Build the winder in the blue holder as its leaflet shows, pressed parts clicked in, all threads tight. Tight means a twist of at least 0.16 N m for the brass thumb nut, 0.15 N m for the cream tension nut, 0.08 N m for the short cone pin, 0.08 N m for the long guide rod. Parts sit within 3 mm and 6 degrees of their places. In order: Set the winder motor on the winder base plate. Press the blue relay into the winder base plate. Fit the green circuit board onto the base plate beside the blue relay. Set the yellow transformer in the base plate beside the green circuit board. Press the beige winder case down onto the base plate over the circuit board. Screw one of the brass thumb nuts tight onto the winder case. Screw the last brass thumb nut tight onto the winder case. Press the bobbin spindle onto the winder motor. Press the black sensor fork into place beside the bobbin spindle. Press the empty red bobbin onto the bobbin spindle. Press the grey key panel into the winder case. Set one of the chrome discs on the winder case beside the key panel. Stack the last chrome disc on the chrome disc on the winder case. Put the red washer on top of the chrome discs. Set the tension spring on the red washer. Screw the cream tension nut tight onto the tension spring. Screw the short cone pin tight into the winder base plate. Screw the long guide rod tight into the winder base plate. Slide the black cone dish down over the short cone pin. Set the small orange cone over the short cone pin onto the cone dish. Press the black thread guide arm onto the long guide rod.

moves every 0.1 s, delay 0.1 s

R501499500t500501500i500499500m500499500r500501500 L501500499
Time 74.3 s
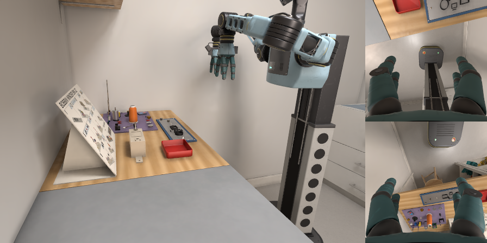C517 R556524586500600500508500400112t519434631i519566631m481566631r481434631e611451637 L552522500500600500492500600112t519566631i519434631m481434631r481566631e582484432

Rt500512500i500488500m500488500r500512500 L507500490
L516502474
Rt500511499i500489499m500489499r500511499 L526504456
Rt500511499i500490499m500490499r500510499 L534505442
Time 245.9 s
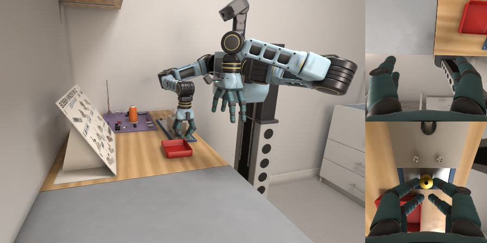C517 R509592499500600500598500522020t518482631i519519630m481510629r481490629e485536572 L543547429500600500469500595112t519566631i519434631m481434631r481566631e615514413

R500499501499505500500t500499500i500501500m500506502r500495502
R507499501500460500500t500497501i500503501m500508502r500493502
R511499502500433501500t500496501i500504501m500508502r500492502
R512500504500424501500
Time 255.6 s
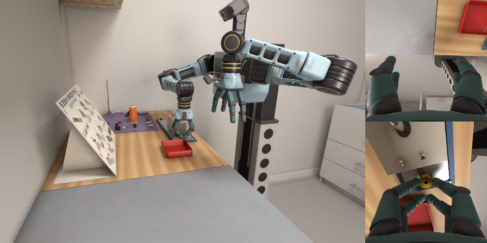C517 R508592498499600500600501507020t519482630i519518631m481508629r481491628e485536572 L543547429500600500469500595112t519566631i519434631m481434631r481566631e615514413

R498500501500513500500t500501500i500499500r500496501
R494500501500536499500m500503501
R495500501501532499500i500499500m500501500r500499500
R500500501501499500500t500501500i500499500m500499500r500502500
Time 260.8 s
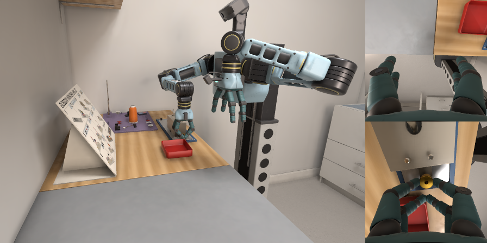C517 R508593498500600500599500513020t519483630i519518630m481505626r481495626e485536571 L543547429500600500469500595112t519566631i519434631m481434631r481566631e615514413

Rt500509497i500484494m500494498r500506498
Rt500507498i500487496m500496499r500504499
R500499501500504500500t500505499i500491498m500500501r500500501
R497499501500525501500t500504500i500494499m500502501r500498501
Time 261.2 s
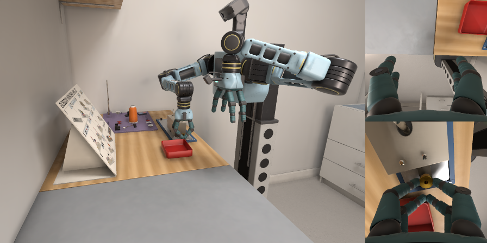C517 R508593498500600500600500508020t518482630i519518630m481506628r481494628e485536571 L543547429500600500469500595112t519566631i519434631m481434631r481566631e615514413

R494499502500541501500t500502500i500496499
R498500502499519501500t500501499i500499499m500500499r500500499
R504500502499479500500t500499499i500501499
R510500502500443500500t500497500i500503500m500502500r500498500
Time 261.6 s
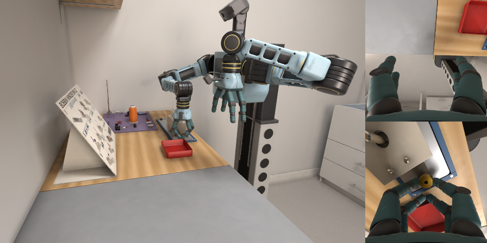C517 R507592498500600500598500481021t518481631i519519630m481508628r481492628e486538572 L543547429500600500469500595112t519566631i519434631m481434631r481566631e615514413

R512499503500427500500t500496500i500504500m500503500r500497500
R511499506500423500500
R509499507500430500500t500503501i500497501m500509503r500491503
R504499504500471500500t500506499i500492498m500500501r500501500
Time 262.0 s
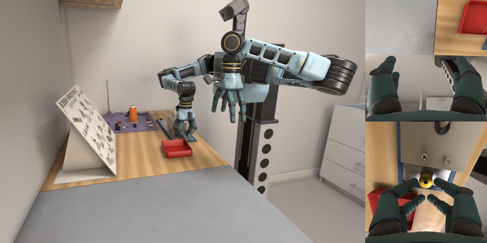C517 R511592499500600500583500556029t518477630i519522630m481510628r481490628e485534571 L543547429500600500469500595112t519566631i519434631m481434631r481566631e615514413

R498500499500519500500t500503500i500497500m500507502r500494502
R493500496500557500500t500505498i500493498m500493498r500506498
R490500496500573500500t500509497i500486496m500487495r500512496
R489499498500577500500t500510496i500484494m500484493r500515494
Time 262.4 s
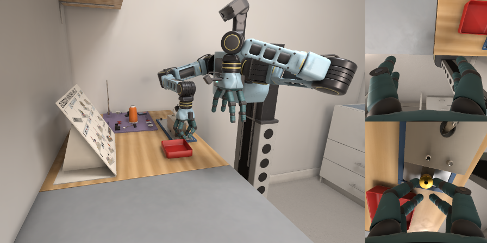C517 R510592499500600500591500542021t518482630i519518630m481512629r481488629e485534571 L543547429500600500469500595112t519566631i519434631m481434631r481566631e615514413

R490499500500570500500t500507498i500489496m500493497r500507497
R496499501500529500500t500502500i500497499m500502501r500498501
R504499501500481500500t500498500i500502500m500507502r500494501
R509499502500444500500t500496500i500504500m500508502r500492501
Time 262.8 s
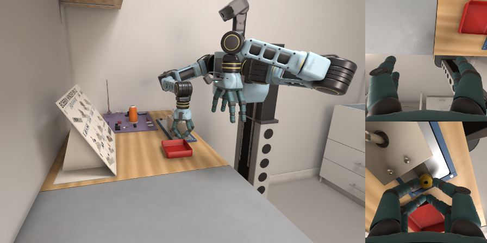C517 R507592499500600500598500481020t518482630i519518630m481507628r481493628e486538572 L543547429500600500469500595112t519566631i519434631m481434631r481566631e615514413

R512500503500427500500m500507501
R511500506500423500500r500496501
R510500507500430500500t500503501i500497501m500505502r500495503
R504499504499471500500t500506499i500490498m500493499r500506499
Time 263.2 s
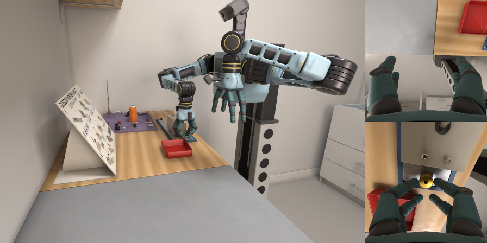C517 R511593499500600500583500556027t518478630i519522630m481515629r481486629e485534571 L543547429500600500469500595112t519566631i519434631m481434631r481566631e615514413

R498499500499519500500t500503501i500497501m500503502r500497502
R493499497500556500500t500505498i500491497m500492497r500508497
R490500496500573500500t500510496i500484494m500487494r500514494
R489500498500577500500t500509496i500486494m500488495r500512495
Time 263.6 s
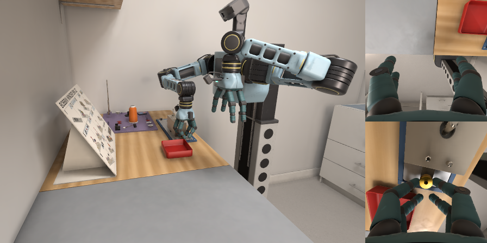C517 R510592499500600500591500542020t518482631i519518631m481511629r481488629e485534572 L543547429500600500469500595112t519566631i519434631m481434631r481566631e615514413

R490499500500570500500t500505499i500492497m500497499r500503499
R496499501500529500500t500501500i500497499m500503501r500497501
R504499501500481500500t500498500i500501500m500506502r500494502
R509500501500444500500t500496500i500503500m500507502r500493502
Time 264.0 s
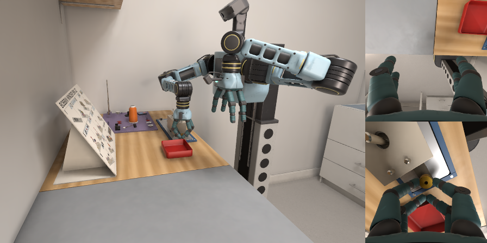C517 R507592499500600500598500481021t518482630i519519631m481508628r481492628e486538572 L543547429500600500469500595112t519566631i519434631m481434631r481566631e615514413

R512500503500428500500i500503500m500506501r500493501
R511500506500423500500
R510499508500430500500t500503500m500505502r500495502
R504499504499471500500t500506499i500490498m500494499r500507499
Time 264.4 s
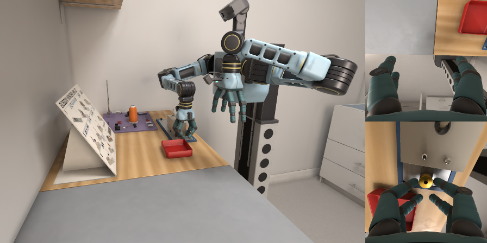C517 R511593499500600500583500556027t518478630i519521631m481514629r481485629e485534571 L543547429500600500469500595112t519566631i519434631m481434631r481566631e615514413

R498499499499519500500t500503501i500496501m500503502r500498502
R493499496500556500500t500507498i500488496m500490496r500510496
R490500496500572500500t501513495i500480492m500483492r500517492
R489500498500577500500t501510496i500484493m500486494r500513494
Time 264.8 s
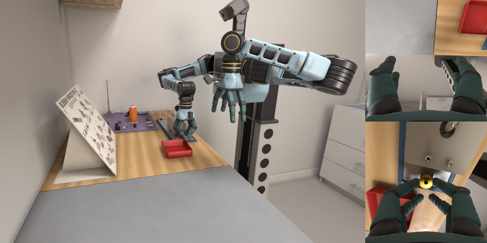C517 R510592499500600500591500542020t518482631i519518631m481510629r481489629e485534571 L543547429500600500469500595112t519566631i519434631m481434631r481566631e615514413

R490500500500570500500t500505498i500490496m500497499r500503499
R496499501500529500500t500501500i500497499m500502501r500498501
R504499501500482501500t499499500i500501500m500505501r500495501
R509499502500444501500t500497500i500503500m500507501r500494501
